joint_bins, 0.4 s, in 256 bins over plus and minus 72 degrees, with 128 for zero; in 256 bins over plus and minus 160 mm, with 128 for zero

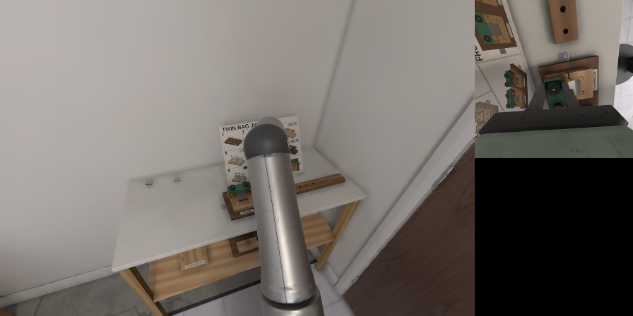R joints 5 43 -27 82 21 59 61, 595 -227 79, 0 -1 -100, -99 11 0, 34. Torso joints 451. Base. Camera 15 123 677, 77 -25 -59, -31 -95 0

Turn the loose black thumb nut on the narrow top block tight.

141 124 149 129 112 125 50 79 128 128 128 128
